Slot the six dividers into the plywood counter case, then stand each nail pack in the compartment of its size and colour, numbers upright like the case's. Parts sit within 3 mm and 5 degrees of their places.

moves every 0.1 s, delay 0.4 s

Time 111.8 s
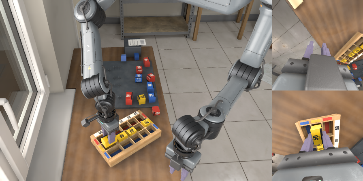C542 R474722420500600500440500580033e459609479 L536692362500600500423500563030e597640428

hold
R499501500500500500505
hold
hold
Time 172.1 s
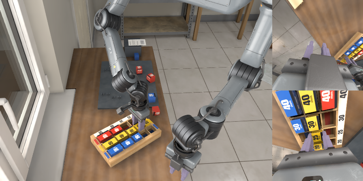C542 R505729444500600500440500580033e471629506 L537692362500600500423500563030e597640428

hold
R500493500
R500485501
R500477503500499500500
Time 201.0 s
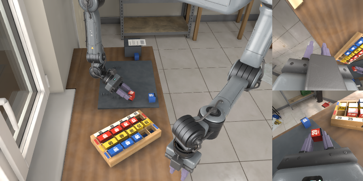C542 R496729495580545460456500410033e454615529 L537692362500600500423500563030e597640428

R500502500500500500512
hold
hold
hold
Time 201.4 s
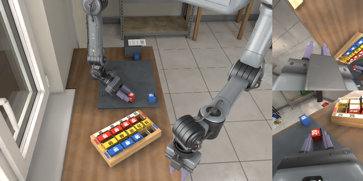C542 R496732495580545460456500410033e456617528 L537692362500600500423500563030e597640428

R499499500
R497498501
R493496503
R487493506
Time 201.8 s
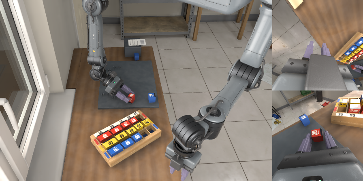C542 R496732495580545460456500410045e457618528 L537692362500600500423500563030e597640428

R483491509
R486492507
R493495504
hold
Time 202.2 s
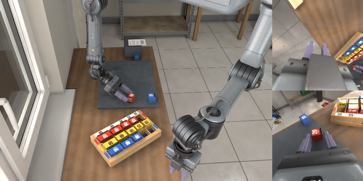C542 R493730497580545460456500410045e455616529 L537692362500600500423500563030e597640428

R499500500
hold
hold
R500494500
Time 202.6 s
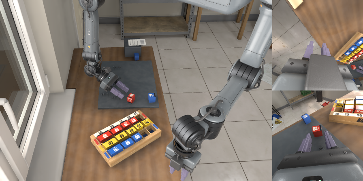C542 R489728499580545460456500410045e453614531 L537692362500600500423500563030e597640428

R500485500
R499473500
R500466500501500502500
R503475499505500509500
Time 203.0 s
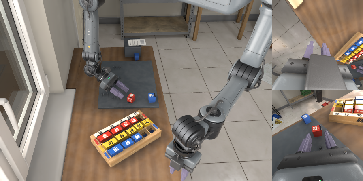C542 R489727499580545460456500410045e452613531 L537692362500600500423500563030e597640428

R506490497508500516500
R509500496512500523500
R510505496515500529500e491477507
R509506496516499532500
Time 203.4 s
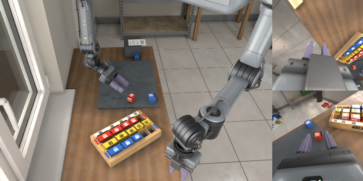C542 R489715499577552462455500411045e442598534 L536692362500600500423500563030e597640428

R508505497516499532500
R507504496516500532500e502513484
R506503496515500531500e506523475
R504505498511500524500
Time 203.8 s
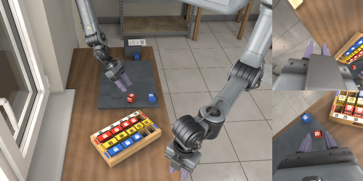C542 R494717497548585476456500410045e438589536 L536692362500600500423500563030e597640428

R502510497507500516500
R500511499504500508500
R500508500502500503500
hold
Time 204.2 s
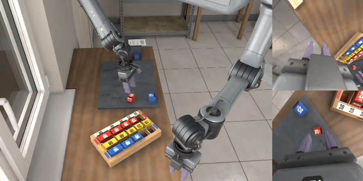C542 R496718496508600496456500410045e440596526 L537692362500600500423500563030e597640428

hold
hold
hold
hold
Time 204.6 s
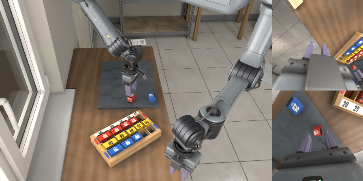C542 R497721495500600500456500410045e442601521 L537692362500600500423500563030e597640428

R500504500
R500510501
R500517501
R500521500500501500497
R501516500
R500508500
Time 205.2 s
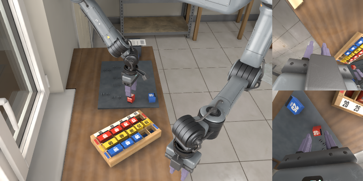C542 R496724495500600500456500410045e443602521 L536692362500600500423500563030e597640428

R500503500500500500497
hold
R500500500499500500497
hold
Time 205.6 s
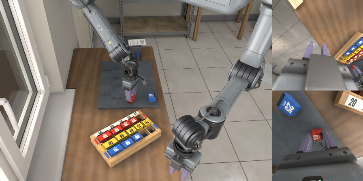C542 R497730495500600500455500411042e445606519 L537692362500600500423500563030e597640428

R500500501500500500497
hold
R500500499500500500497
hold
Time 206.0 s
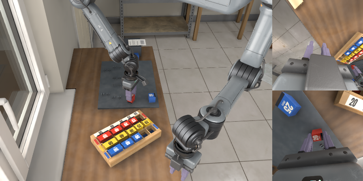C542 R496731495500600499455499411037e445606519 L537692362500600500423500563030e597640428

hold
R500493500500500500497
R500485500
R499471500
R500460500500501500500
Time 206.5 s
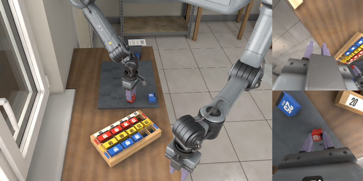C542 R496731495500600499455499411033e445606519 L537692362500600500423500563030e597640428

R501462496500506500500
R502472491500514500500
R505485485501524500500
R506495480501532500500
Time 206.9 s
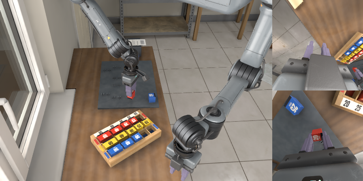C542 R496718495500600499455499411033e441599523 L537692362500600500423500563030e597640428

R507500477500535500500
R507501477500537500500
R507500477500538500500
R507500477500538500500
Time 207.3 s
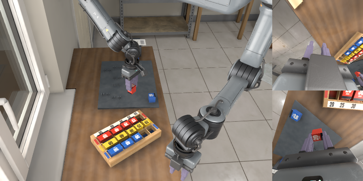C542 R498711489500600500427500431033e441599523 L536692362500600500423500563030e597640428

R507500477500538500500
R507500476500538500500
R506500476500538500500
R506500477500537501500e511514487
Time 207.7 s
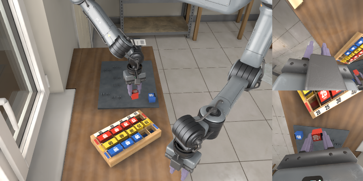C542 R501711479500600500402500482033e445606520 L537692362500600500423500563030e597640428

R507500477500537501500
R507500477500537500500
R506505481500532500500
R504510485500525500500
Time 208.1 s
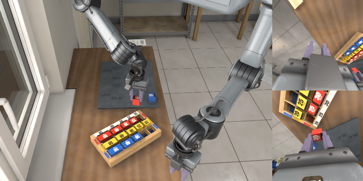C542 R504711468500600500408500538033e451613515 L537692362500600500423500563030e597640428

R503515491500515500500
R501516496500506500500
R500510499
hold
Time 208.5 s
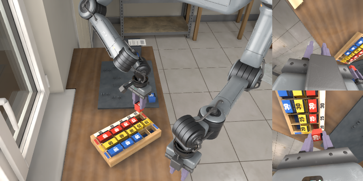C542 R507713460500600500436499577033e457619511 L537692362500600500423500563030e597640428

hold
R500500500
hold
hold
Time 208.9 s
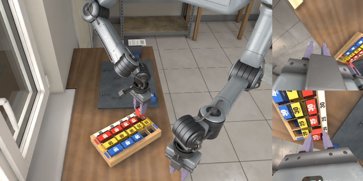C542 R507718459500600500440499580033e458620511 L537692362500600500423500563030e597640428

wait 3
R500503500499501500500
R500506499
R500512499
R500516499
R500514500
R500511501
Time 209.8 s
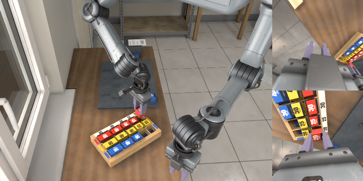C542 R507719459500600500441500581033e459621511 L537692362500600500423500563030e597640428

R500510501
R500509500
R500507500
R500505500
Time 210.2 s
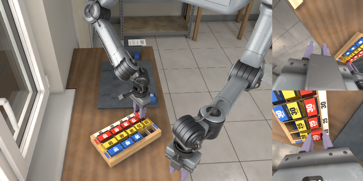C542 R507725458500600500441500581033e460622510 L537692362500600500423500563030e597640428

R500503500
hold
hold
R500500500500500500504
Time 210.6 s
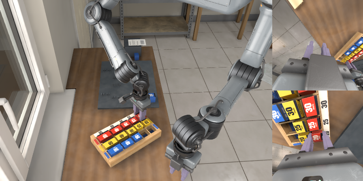C542 R507729458500600500441500581033e461623510 L537692362500600500423500563030e597640428

hold
hold
hold
hold
hold
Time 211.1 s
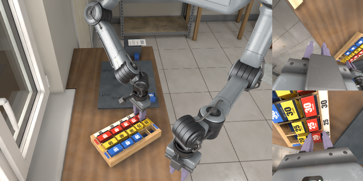C542 R507729458500600500441500581037e461623510 L537692362500600500423500563030e597640428

R500493500
R500485500
R499477502500501500500
R500473507500503500503
R500481522501509500500
R499492539501516500500
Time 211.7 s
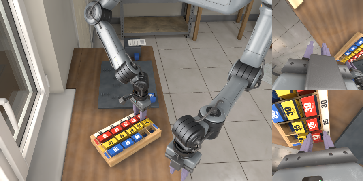C542 R507727458500600500441500581037e460622510 L537692362500600500423500563030e597640428

R499499554500522500500
R499500562500526500500
R499500565500528500500
R499500565500528500500
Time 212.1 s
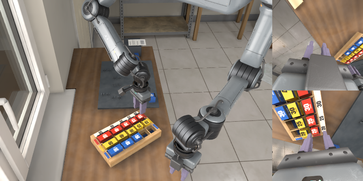C542 R507718465500600500449500586040e457619520 L537692362500600500423500563030e597640428

R499500565500527500500
R499500565500527500500
R499501565499528500500
R499500564499528500500e501474529
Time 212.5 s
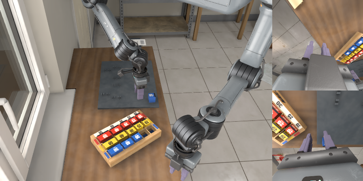C542 R506718492500600500487500599040e454610544 L537692362500600500423500563030e597640428

R498500564500528500500
R497500563500528500500
R499500565500527501500
R499500565500527501500
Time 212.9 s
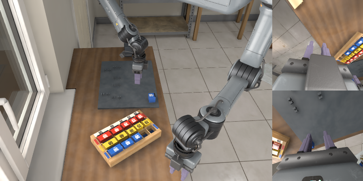C542 R506718522500600501530499596040e454597560 L537692362500600500423500563030e597640428

R499501564500528500500
R498500564499528500500
R499500565500527500500
R499500564500527500500
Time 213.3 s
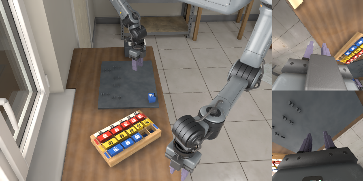C542 R505718551500600501566499575040e456589569 L536692362500600500423500563030e597640428

R499502558500525500500
R499506550500521500500
R500513533500514500500
R500518516501508500500e511518499
